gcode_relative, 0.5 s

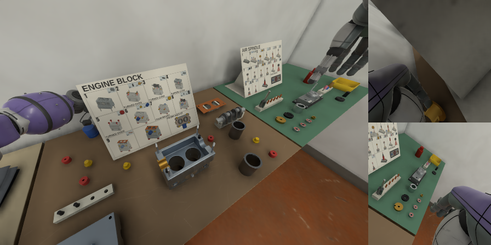R 469 -335 1144, 0 0 -100, 50 -87 0, 96, tips 15 -12 123, 21 106 124, 4 106 125, -13 107 122. L 674 318 821, 37 2 -93, -43 89 -15, 15, tips 15 -25 125, 15 -66 126, 6 -43 74, -10 -41 66. Base. Head 0 45. Camera 182 0 1265, 71 0 -71, 0 -100 0

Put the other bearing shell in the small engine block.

T2 G91 G1 X0.0 Y0.2 Z3.4 A0.0 B0.0 C0.0 S0.4
T2 M100 (thumb) 0.9 -10.8 -3.7
T2 M100 (index) 1.8 10.6 -3.9
T2 M100 (middle) 0.6 0.0 -4.9
T2 M100 (ring) 0.0 0.0 -4.4
